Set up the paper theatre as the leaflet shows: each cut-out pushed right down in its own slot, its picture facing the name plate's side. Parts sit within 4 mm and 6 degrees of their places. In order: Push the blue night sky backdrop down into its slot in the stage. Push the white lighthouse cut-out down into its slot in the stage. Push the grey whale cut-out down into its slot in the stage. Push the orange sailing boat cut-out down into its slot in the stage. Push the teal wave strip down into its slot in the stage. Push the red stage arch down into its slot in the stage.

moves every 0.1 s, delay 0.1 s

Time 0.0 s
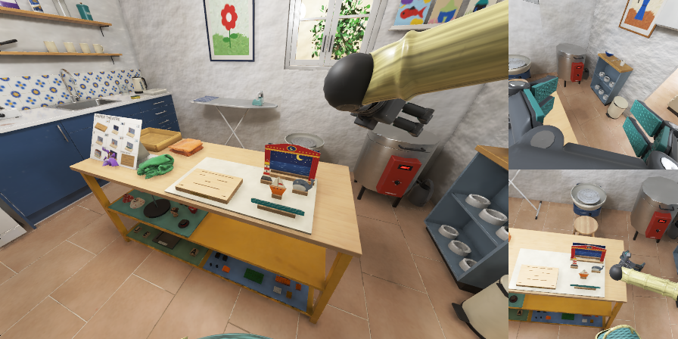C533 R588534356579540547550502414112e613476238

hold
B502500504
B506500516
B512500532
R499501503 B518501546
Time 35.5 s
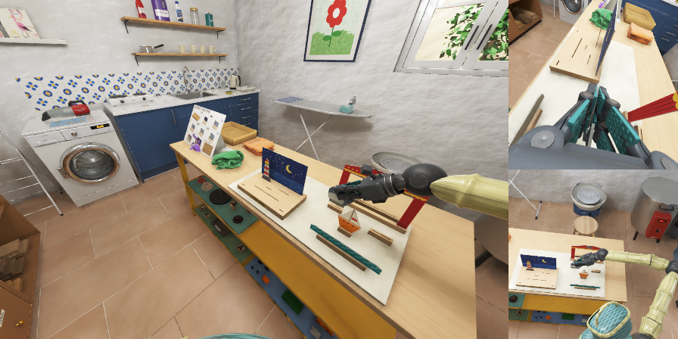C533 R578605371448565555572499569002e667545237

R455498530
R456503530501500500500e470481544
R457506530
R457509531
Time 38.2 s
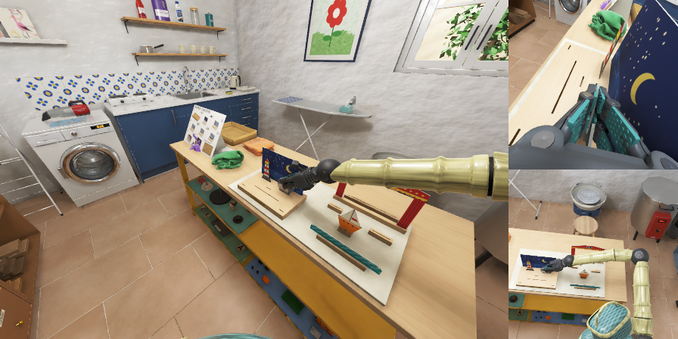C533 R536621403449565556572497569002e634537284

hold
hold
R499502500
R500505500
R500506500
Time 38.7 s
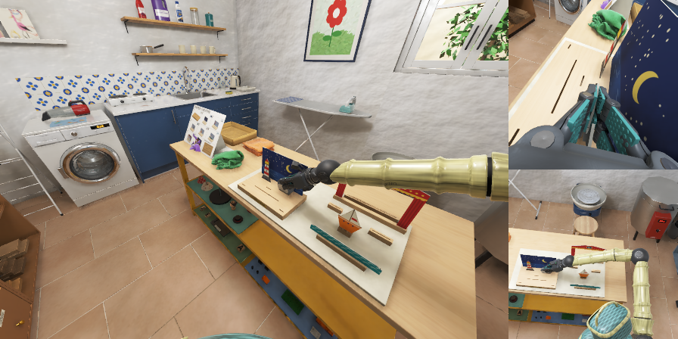C533 R536622403449565556572496569002e634537284

R500505500
R500503500
hold
hold
R500501500500500500516
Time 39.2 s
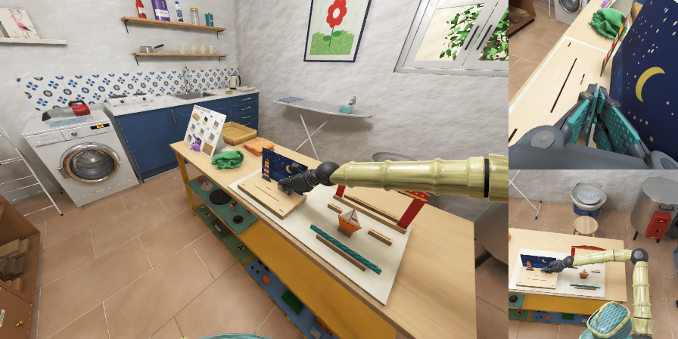C533 R536623403449565556572496569002e634537285

R500500500
hold
hold
hold
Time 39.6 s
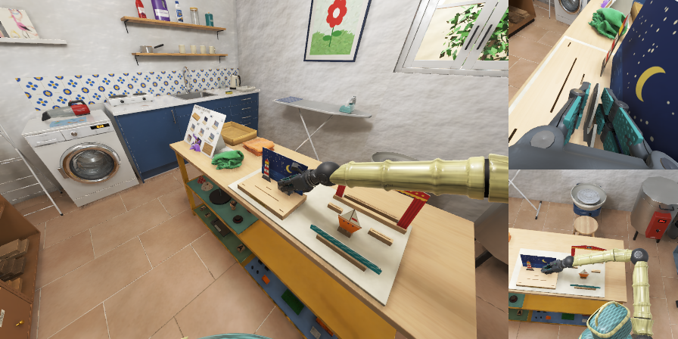C533 R536623403449565556572497569022e634537284

hold
hold
hold
hold
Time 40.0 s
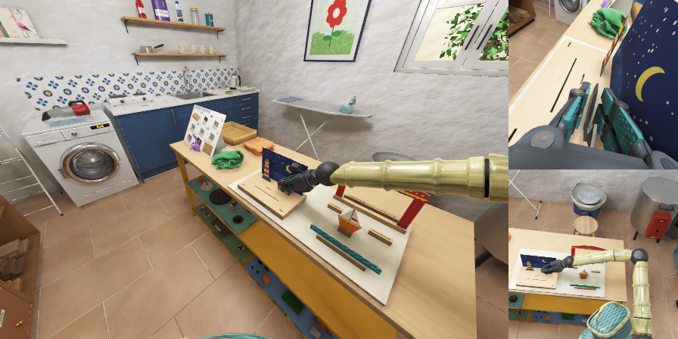C533 R536623403449565556572496569022e634537284

hold
R499494500
R499487499
R499479499
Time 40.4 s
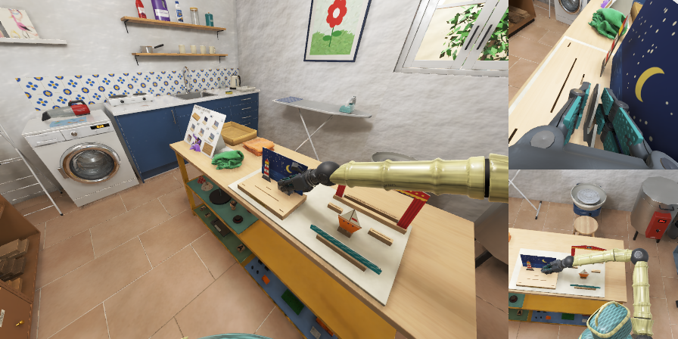C533 R536621403449565556572496569022e634536284

R499473499
R500472499e501488492
R502475496e502488491
R507476490e509492486
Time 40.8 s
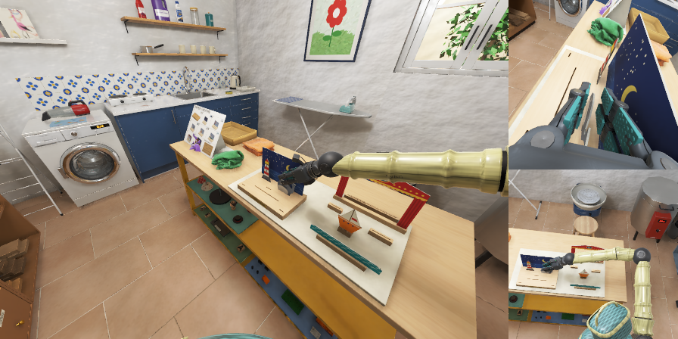C533 R536612403449565556572496569022e635533281

R515478484
R523479475
R529480468499500500500
R532483464
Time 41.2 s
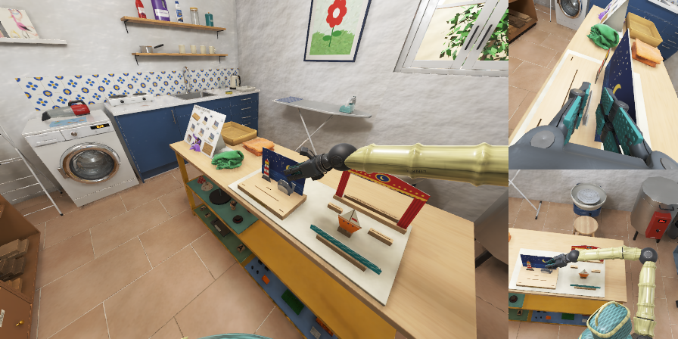C533 R542602396449565557572496569022e641529272

R534486462499500501500
R535489461
R536493460499499501500e530511452
R537496460
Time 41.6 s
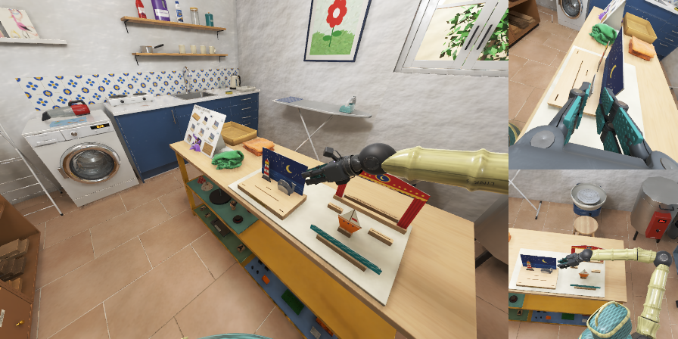C533 R557596379449565557573497569022e654530252

R537498461498500500500
R536501464
R534504468
R530509475499499501500
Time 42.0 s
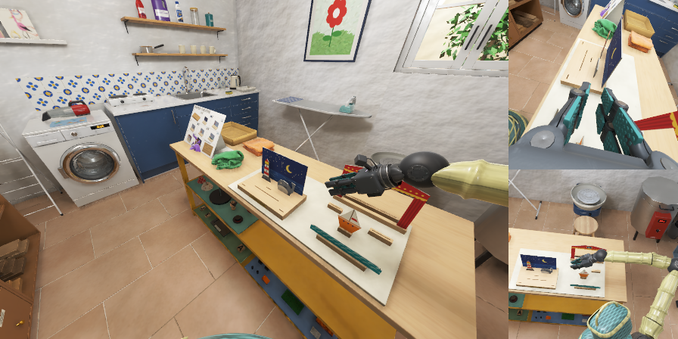C533 R572594363449565556573498569022e665536231

R524512482
R516513491
R509511497
R504508501
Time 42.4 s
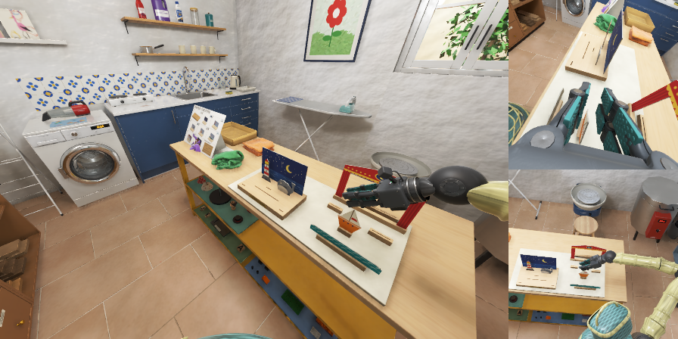C533 R583599354448565555572499569022e671545219

R502505501
hold
R500501500
hold
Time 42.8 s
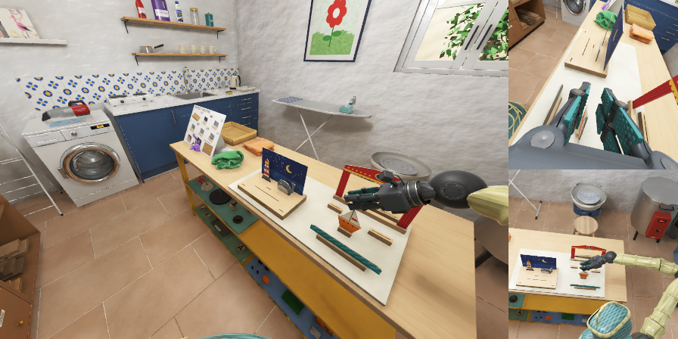C533 R584601355448565555572500569022e672545219

hold
hold
R499502500
R499507501
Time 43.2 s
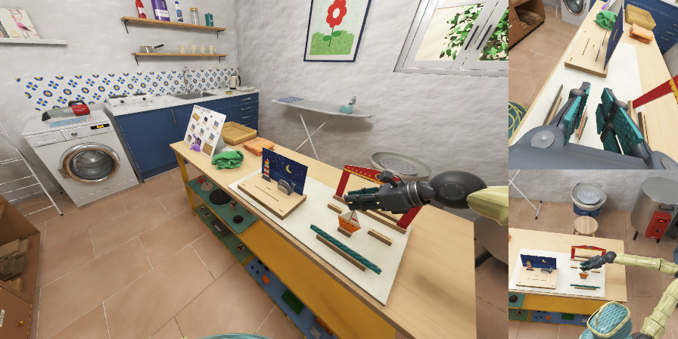C533 R585601355448565555572500569022e672546219

R500512501
R500515500
R500518499
R500520500
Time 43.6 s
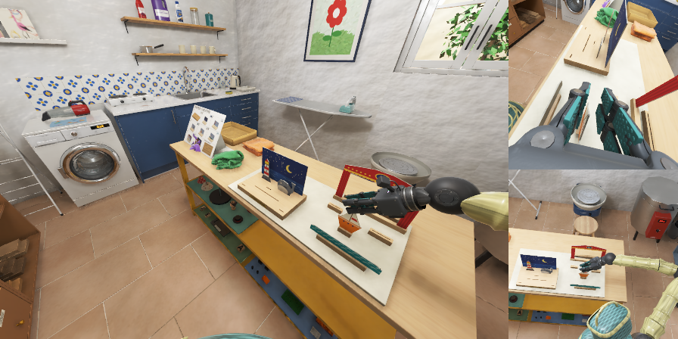C533 R584608355448565555572500569022e672548220

R500521500
R499519500
R499516500
R500514500
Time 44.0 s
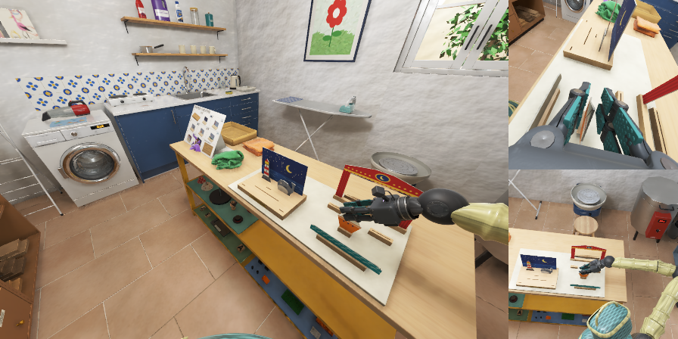C533 R584616355448565555572500569022e673551222

R500511500
R500506500
hold
hold
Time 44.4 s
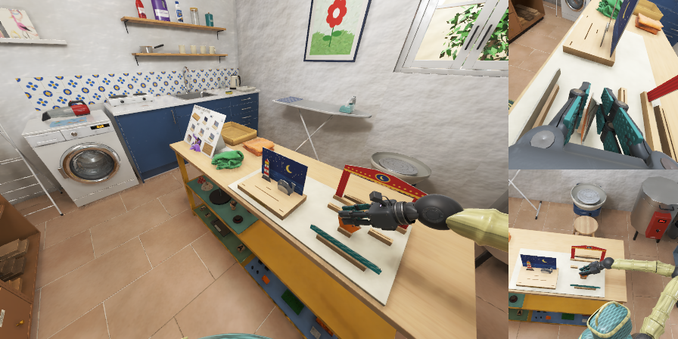C533 R585619355448565555572500569022e673552222

hold
R499500500500500500478
hold
hold
hold
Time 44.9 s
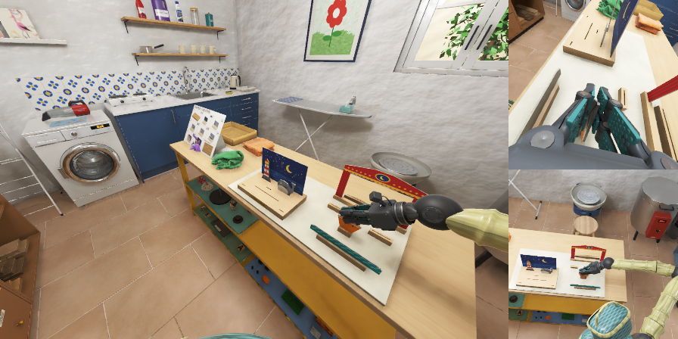C533 R584619355448565555572500569002e673552222

hold
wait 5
R500494500
R500489500
R499486501
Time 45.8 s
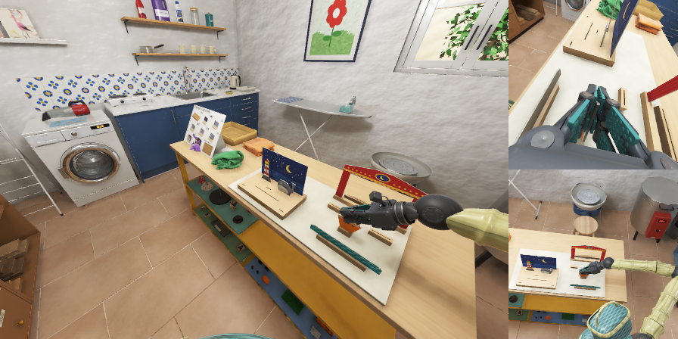C533 R584619355448565555572500569002e673552222

R497487502
R491489507
R483491513e491484520
R475491520e486478530
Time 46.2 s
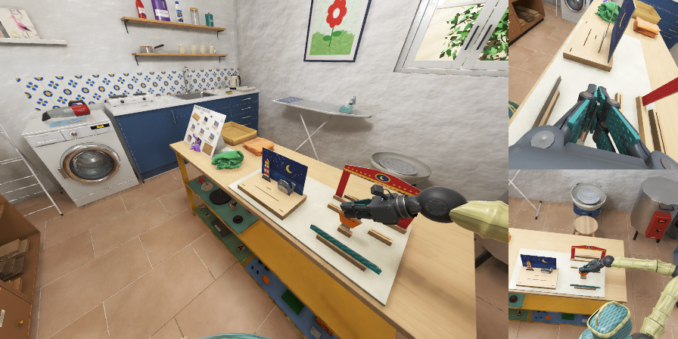C533 R583613356448565555572500569002e672549223

R469490525e483479536
R463490529e479478542
R460489532e475478546
R457489534e472479547
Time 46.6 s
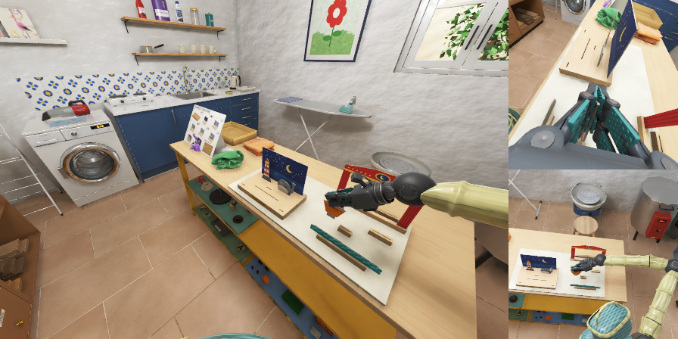C533 R568608368448565554572500569002e662538244

R457490534
R458490534
R459490534
R459492535
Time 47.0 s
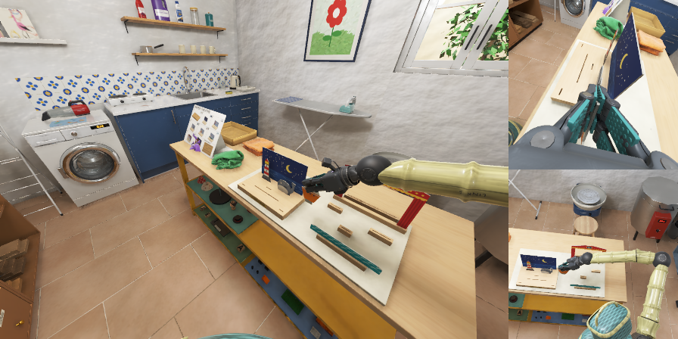C533 R552605381448566554572500569002e652533258

R460494536
R461497538e464494540
R463500538
R465506536
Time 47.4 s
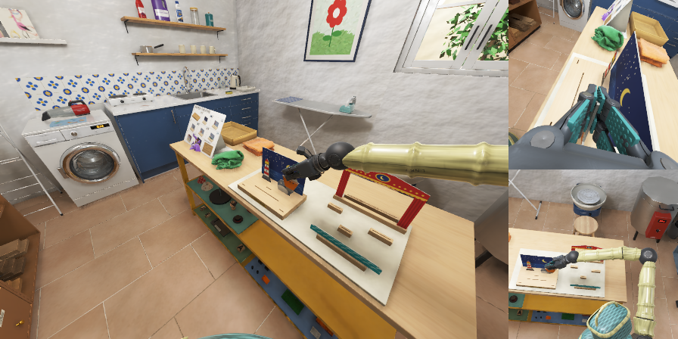C533 R535602397448566554572500569002e638530277

R468512533
R474516526
R480517518
R488515510
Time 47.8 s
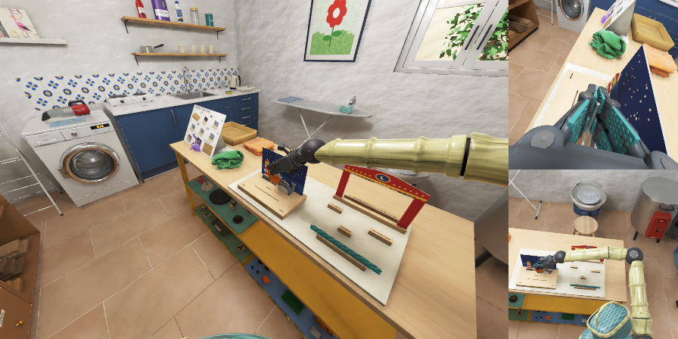C533 R521607411448566554572500569002e625534291

R493512504
R497508501
R499506500
hold
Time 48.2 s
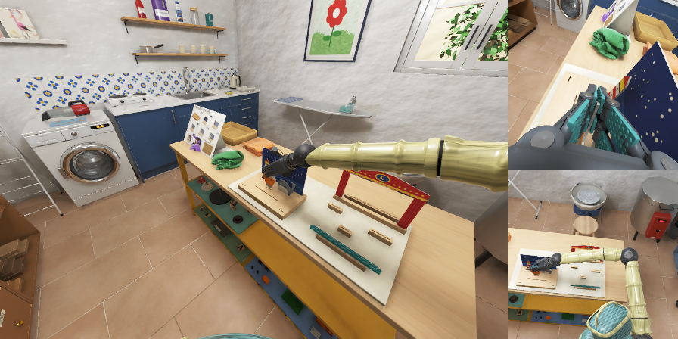C533 R517612414448565555572500569002e620536295

hold
hold
hold
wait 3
R500501500e497496500
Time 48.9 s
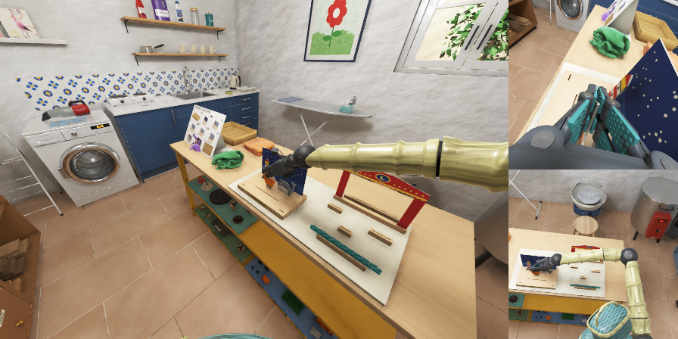C533 R517613414448565555572500569002e620536295

R500503500e496496501
R499504500e498499501
R500504500e499501501
R500505500e499501501
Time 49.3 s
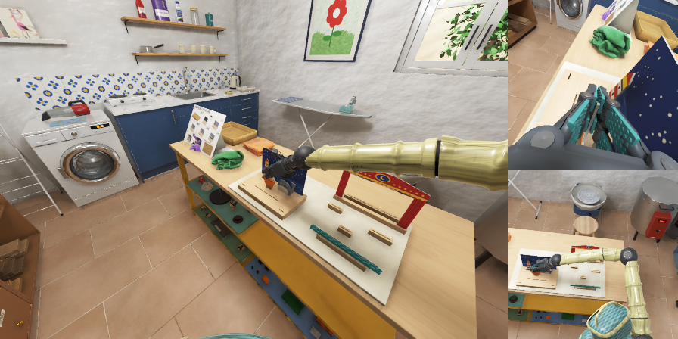C533 R517614414448565555572500569002e619535296

R500505500e499501501
R499505500e499501501
Re499500501
hold
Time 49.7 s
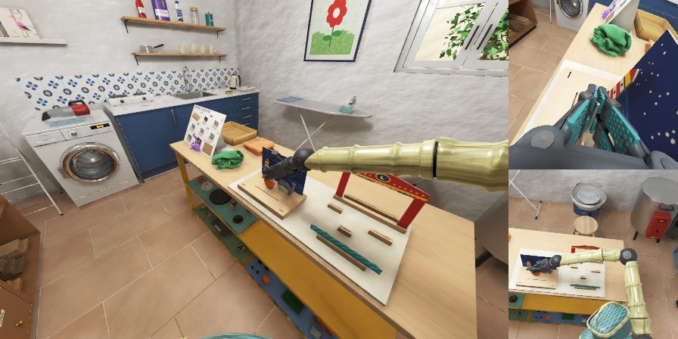C533 R517616414448565555572500569002e619536296

hold
R500503500
R500505500
R500506500
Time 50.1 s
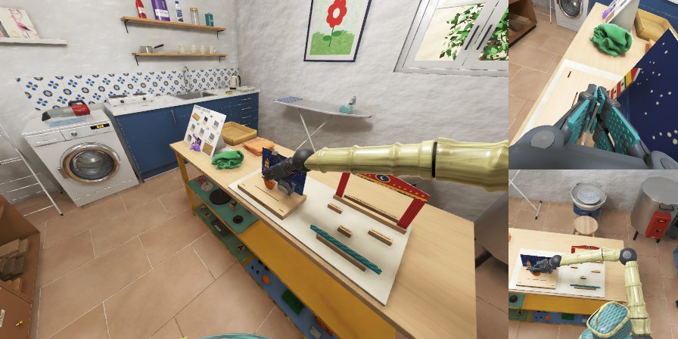C533 R517617414448565555572500569002e619536296

R500505500
hold
hold
R500501500500500500516
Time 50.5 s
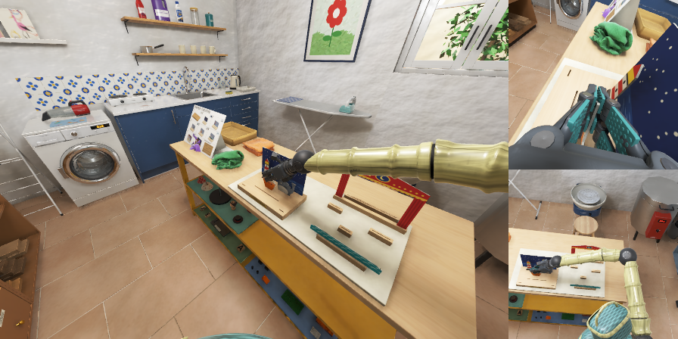C533 R517618414448565555572500569002e619536297

R500500500
hold
hold
hold
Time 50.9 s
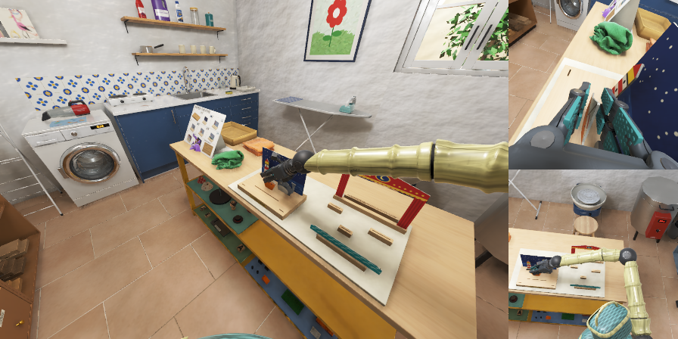C533 R517618414448565555572500569022e619536297

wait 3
R499494499
R499487499
R500478500
R500473500
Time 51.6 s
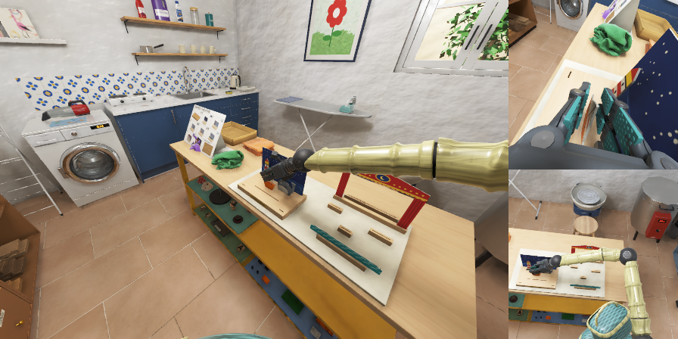C533 R516616413448565555572500569022e619535296

R500471500
R500472499
R503476496
R506480491
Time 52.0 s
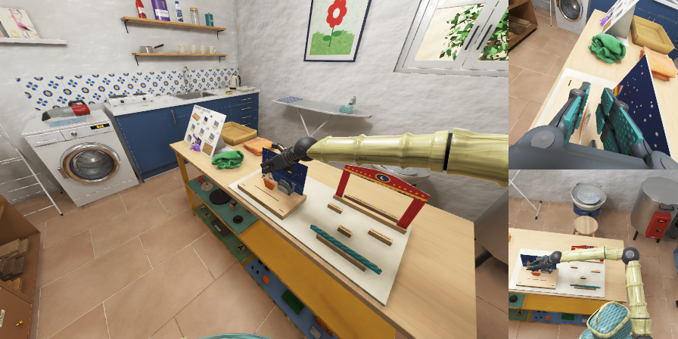C533 R517604413448565555572500569022e621532293

R512484483
R518487475
R524493466e524485470
R529497461
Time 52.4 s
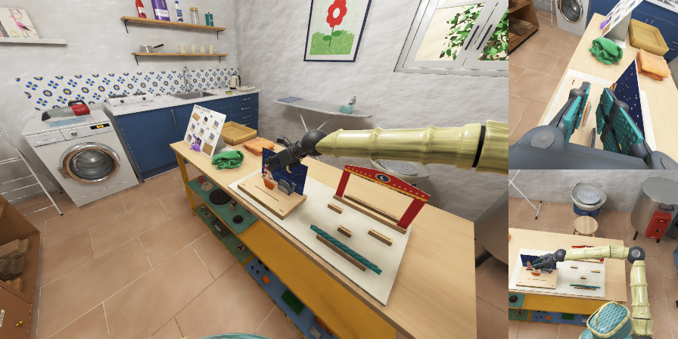C533 R522596406448565555572500569022e627527286

R530502458499500499500
R531508458
R530512459
R531516458
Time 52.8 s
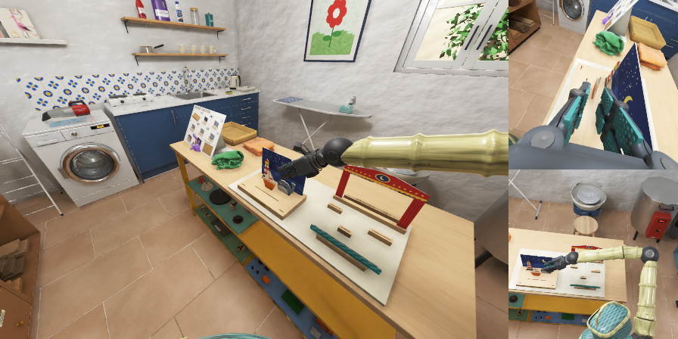C533 R534597389449566555573499569022e638522270

R531517458e526502462
R530517457e525503461
R529516457e526507460
R530516457e526510459
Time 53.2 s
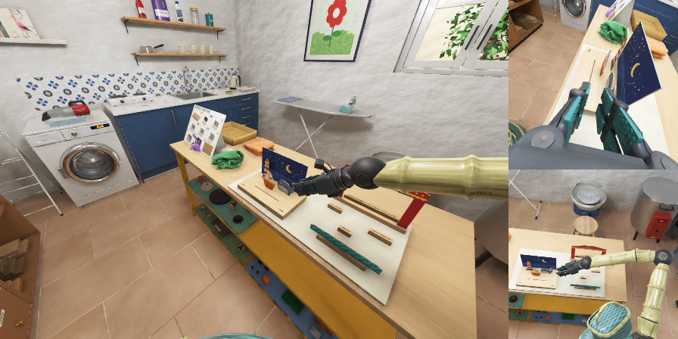C533 R548603370448566555573499569022e649522253

R531517457498499499500e526513457
R530517458e525515456
R528517460e523518457
R526517462e521519458
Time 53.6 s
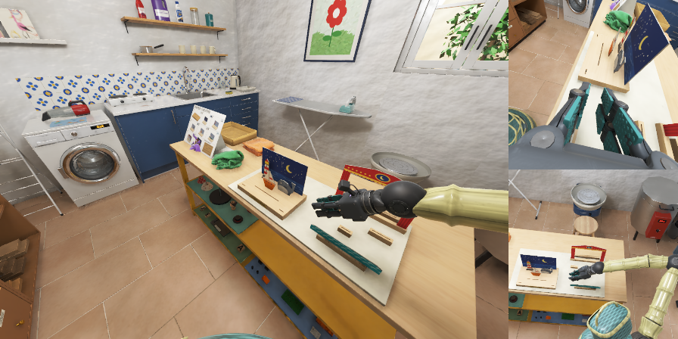C533 R562611350448566554572500569022e662528230

R522515468e517518463
R517513475e513515470
R512511483e509512479
R507508488e505508487
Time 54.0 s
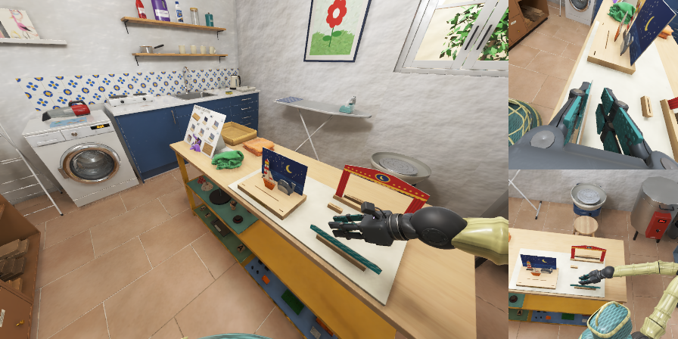C533 R571617337448566554572500569022e668534216

R503506493e503505494
R502504497e501502498
R501503499e500501500
Re500501500
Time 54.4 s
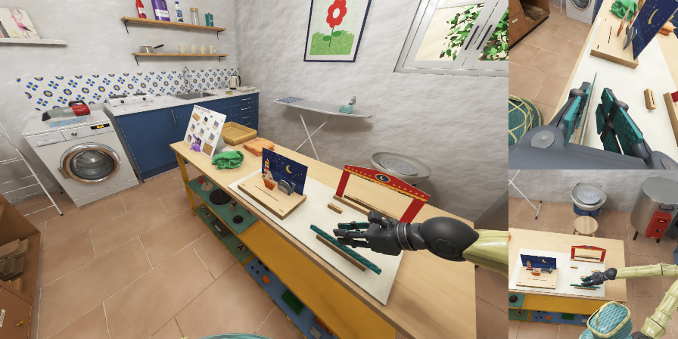C533 R572619334448567554572500569022e669535214

hold
hold
hold
R499503500
R499506500
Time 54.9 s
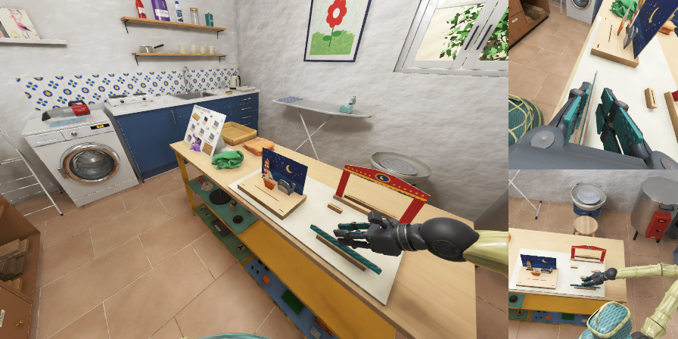C533 R572619334448567554572500569022e669535214

R499511500
R500514500
R500514500
R500512500
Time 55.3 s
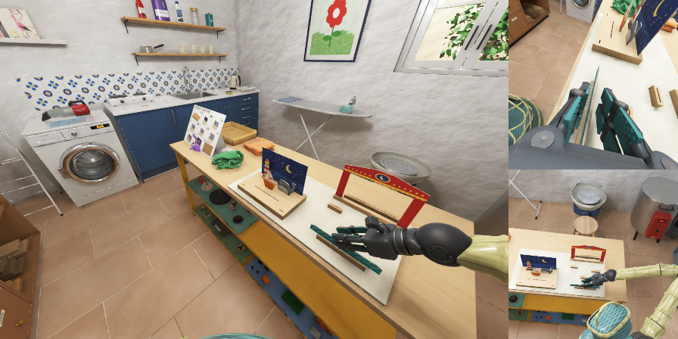C533 R572624334448567554572500569022e669536216

R499508501
R500505501
R500503500
hold
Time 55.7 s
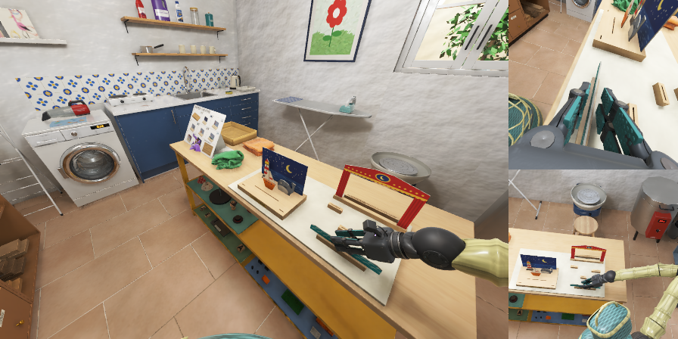C533 R572628334448567554572500569022e669537219

hold
hold
R500500500500500500478
hold
hold
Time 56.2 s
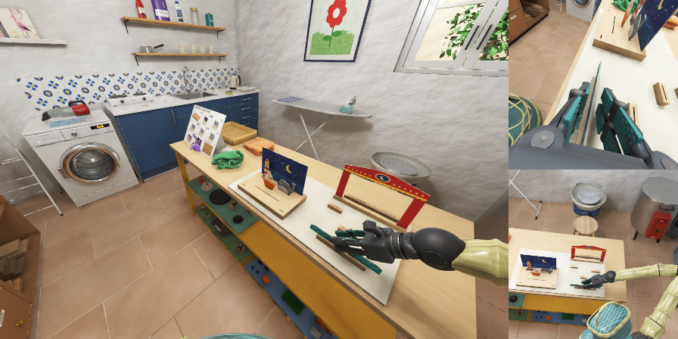C533 R572628334448567554572500569014e669537219

hold
hold
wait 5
R499494500
R499489500
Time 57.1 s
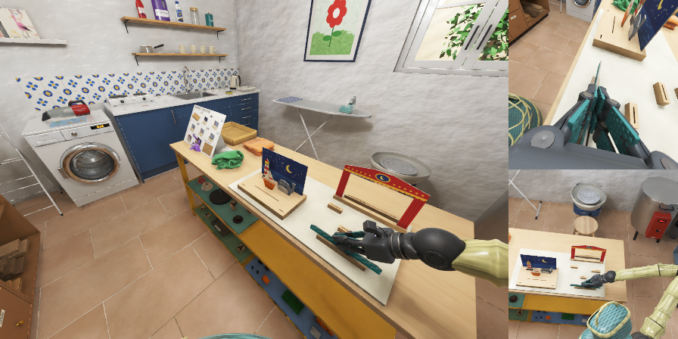C533 R572628334448567554572500569002e669537219

R499486500
R499485501
R496484504
R492483509
